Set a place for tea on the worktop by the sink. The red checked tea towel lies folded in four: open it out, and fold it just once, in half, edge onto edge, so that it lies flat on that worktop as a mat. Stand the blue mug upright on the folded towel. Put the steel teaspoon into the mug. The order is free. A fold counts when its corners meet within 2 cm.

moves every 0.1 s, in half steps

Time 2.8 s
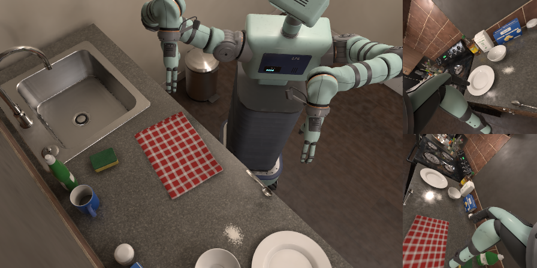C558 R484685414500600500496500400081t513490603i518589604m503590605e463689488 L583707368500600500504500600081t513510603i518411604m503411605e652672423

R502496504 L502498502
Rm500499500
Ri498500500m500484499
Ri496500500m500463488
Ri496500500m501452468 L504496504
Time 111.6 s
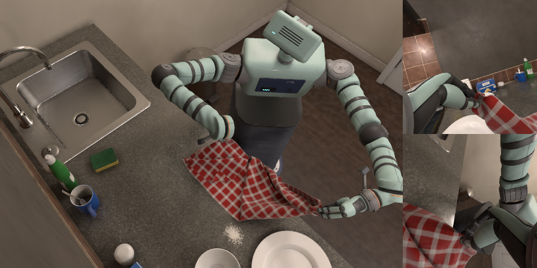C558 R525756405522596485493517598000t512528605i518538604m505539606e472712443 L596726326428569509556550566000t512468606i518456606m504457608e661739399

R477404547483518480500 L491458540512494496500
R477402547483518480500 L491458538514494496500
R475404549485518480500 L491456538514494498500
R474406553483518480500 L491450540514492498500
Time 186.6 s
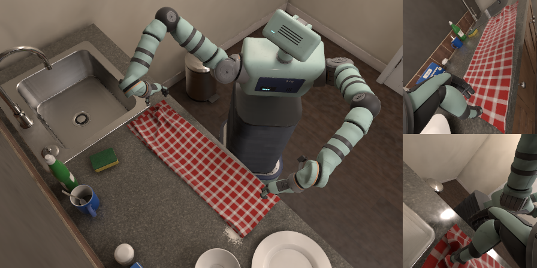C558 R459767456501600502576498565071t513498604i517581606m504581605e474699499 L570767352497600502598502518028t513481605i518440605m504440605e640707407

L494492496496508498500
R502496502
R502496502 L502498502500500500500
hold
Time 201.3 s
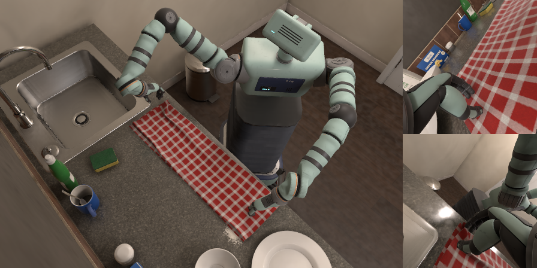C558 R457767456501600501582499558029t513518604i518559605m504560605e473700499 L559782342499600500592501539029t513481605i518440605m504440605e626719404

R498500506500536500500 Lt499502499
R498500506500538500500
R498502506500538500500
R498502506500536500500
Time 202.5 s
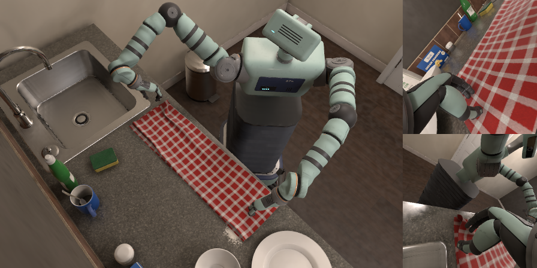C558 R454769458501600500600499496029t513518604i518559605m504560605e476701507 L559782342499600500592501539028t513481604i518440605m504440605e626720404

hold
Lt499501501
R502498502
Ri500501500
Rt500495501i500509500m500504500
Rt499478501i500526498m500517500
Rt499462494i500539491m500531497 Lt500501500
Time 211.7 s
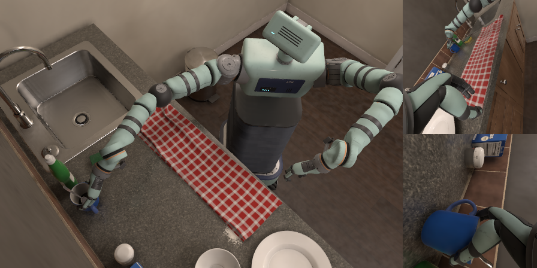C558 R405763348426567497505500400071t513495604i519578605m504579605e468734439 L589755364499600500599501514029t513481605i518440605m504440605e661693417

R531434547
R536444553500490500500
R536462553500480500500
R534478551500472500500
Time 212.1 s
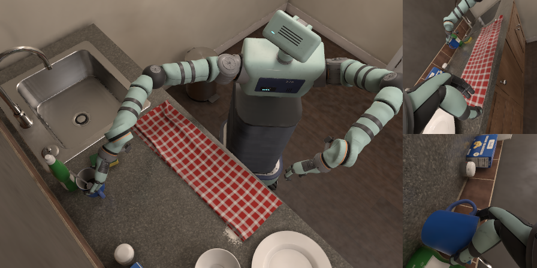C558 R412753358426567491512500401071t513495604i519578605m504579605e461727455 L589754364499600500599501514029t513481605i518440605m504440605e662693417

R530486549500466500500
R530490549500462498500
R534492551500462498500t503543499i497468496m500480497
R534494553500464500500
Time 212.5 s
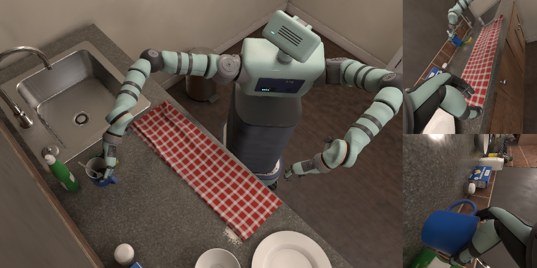C558 R419752367431567471539500408072t513494604i519578605m504579605e459723471 L589755364499600500599501514029t513481605i518440605m504440605e661693417

R532496553500464500500
R532494551500462498500
R532494551500462498500
R530496551500464500500
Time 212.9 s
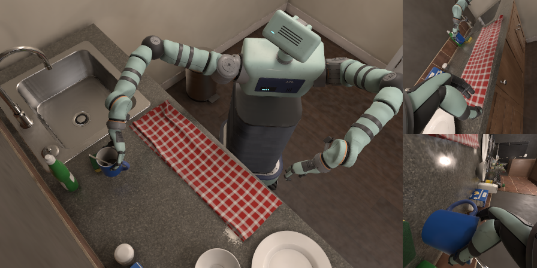C558 R426752378442567453563500422072t514494604i517578605m504579605e460719484 L589755364499600500599501514029t513481605i518440605m504440605e661693417

R530496551500464500500
R532494549500462500500
R532494549500462500500e499512526
R530494549500464500500
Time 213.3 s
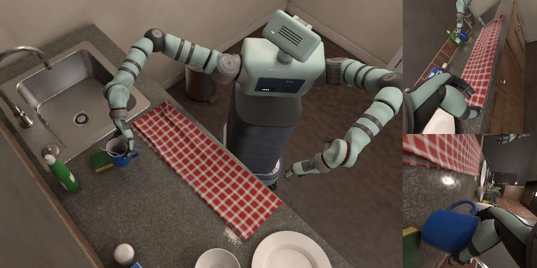C558 R433753388457567439582501442072t514494604i517578605m504579605e461720493 L589755364499600500599501514029t513481605i518440605m504440605e661693417

R530494551500464498500
R530496551500462498500
R530494549500462500500t500543499i499467496
R529494547500464500500
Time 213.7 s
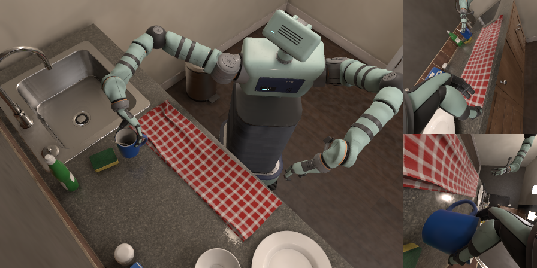C558 R440753398476567430594500467072t514494604i517578605m504579605e462721499 L589755364499600500599501514029t513481605i518440605m504440605e661693417

R529496547500464500500
R530496549500462500500
R530494549500462500500
R529494547500462500500
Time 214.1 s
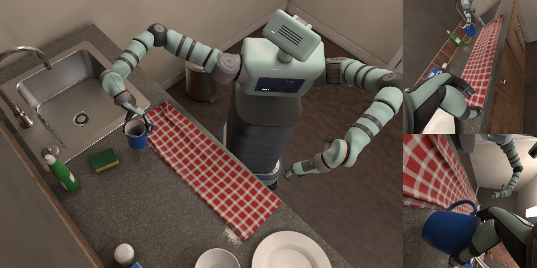C558 R447754408496567426600500495072t513494604i517578605m504579605e462721502 L589755364499600500599501514029t513481605i518440605m504440605e661693417

R529494547500462500500
R529496547500464500500e498506500
R529496547500464498500t500542499
R529496545500462500500
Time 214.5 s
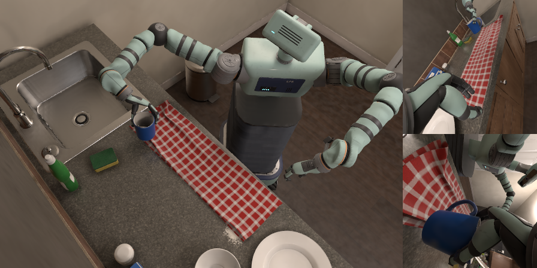C558 R454754418517567427598500522072t513494604i517578605m504579605e463722504 L589755364499600500599501514029t513481605i518440605m504440605e661693417

R527496543500462500500
R525498537500464500500
R523502533500466500500
R521512529500474500500
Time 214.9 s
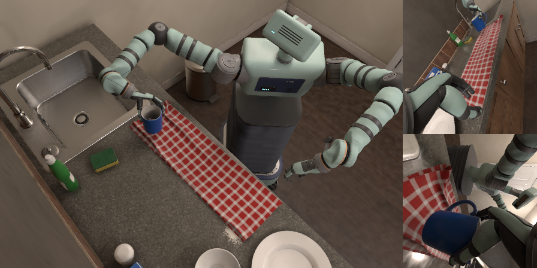C558 R460755427535567435588500548072t513494604i517578605m503579605e463721504 L589755364499600500599501514029t513481605i518440605m504440605e661693417

R519522525500484500500
R513530518
R506534510500498500500
R502528506e496508494
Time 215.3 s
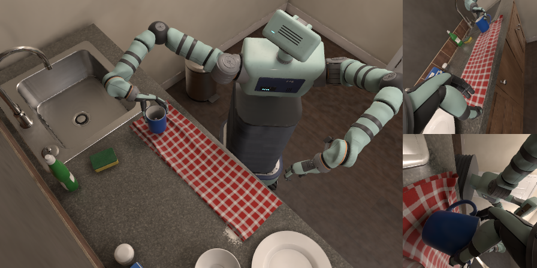C558 R462762430540567437584500554072t513494604i517578605m503579605e464721505 L589755364499600500599501514029t513481605i518440605m504440605e661693417

R500518502
R502506502t500541500
hold
hold
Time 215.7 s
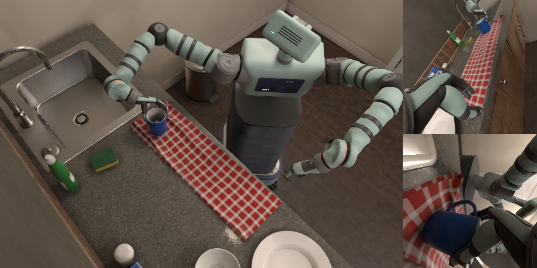C558 R462766430540567437584500554072t512494604i517578605m503579605e463722504 L589755364499600500599501514029t513481605i518440605m504440605e661693417

hold
R502496502
hold
R502496502
R502498502
R502500502
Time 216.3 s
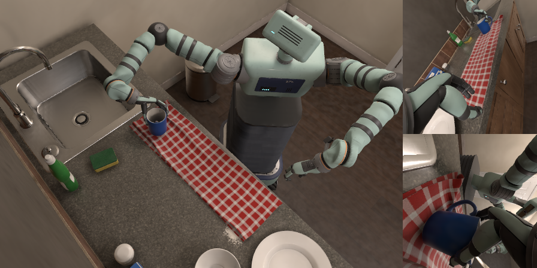C558 R462766430540567437584500554072t511494604i517578605m503579605e463722504 L589755364499600500599501514029t513481605i518440605m504440605e661693417

hold
Rt502540500i500466496m501479497
hold
hold
R502496502
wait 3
Rt502524502i499479499m501487499
Rt500504501i500496500m500498500
Rt500499499i500501500m500501500
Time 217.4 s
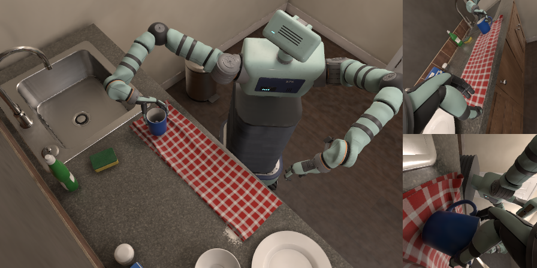C558 R462766430540567438584500554073t512493604i517579605m504579606e463722504 L589755364499600500599501514029t513481605i518440605m504440605e661693417

Rt500499499i500502500m500502500
Rt500499499i500502500m500502500
Rt500498499i500502500m500502500
Rt499492497i500510499m500510499
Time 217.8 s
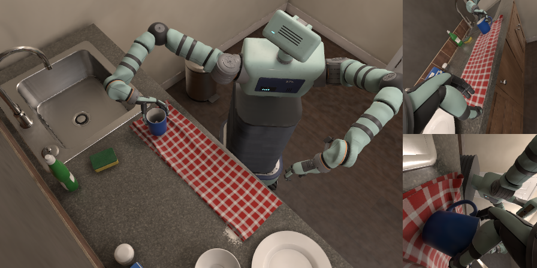C558 R462766430540567438584500554078t512491603i517581605m503582606e463722504 L589755364499600500599501514029t513481605i518440605m504440605e661693417

Rt501485493i500520493m500517495
Rt501486493i501521491
Rt500491495i501516491
Rt501497498i500503498m500503498
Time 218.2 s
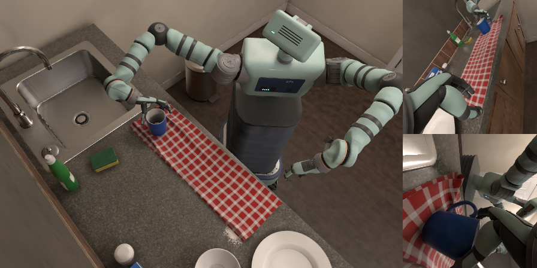C558 R462766430540567437584500554081t512476596i518604596m503598601e463722504 L589755364499600500599501514029t513481605i518440605m504440605e661693417

Rt501501500i500496501
Rt501503502i500494503
Rt502503502
R500492506t501503502
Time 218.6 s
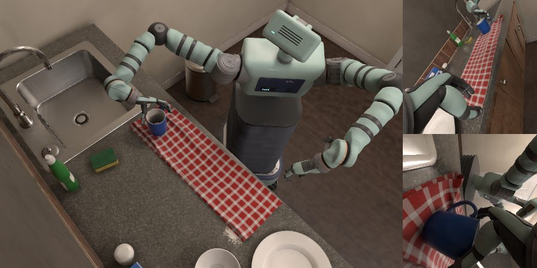C558 R462766430540567437584500554081t514479597i518598599m503598600e463722504 L589755364499600500599501514029t513481605i518440605m504440605e661693417

R494480516
R487464524
R481452533t499501500
R481446537
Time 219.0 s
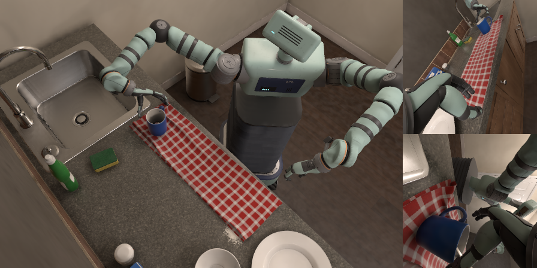C558 R458758436540567437584500554081t514481598i518598599m503598600e465721507 L589755364499600500599501514029t513481605i518440605m504440605e661693417

R479444537t499500500
R481446535
R485454530
R489466522
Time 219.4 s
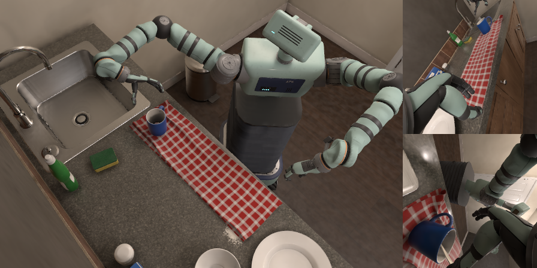C558 R454747443540567437584500554081t513481598i518598599m503598600e467718509 L589755364499600500599501514029t513481605i518440605m504440605e661694417

hold
R500494504
R502496502
hold
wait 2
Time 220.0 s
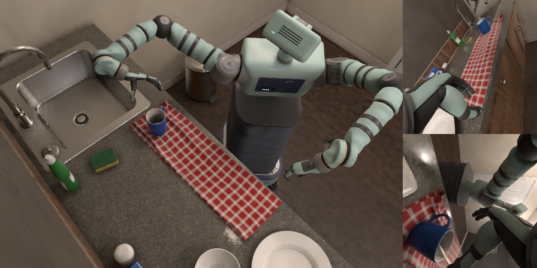C558 R454746444540567437584500554081t513481598i518598599m503598600e467717509 L589755364499600500599501514029t513481605i518440605m504440605e661694417

R502498502
R500500502
hold
hold
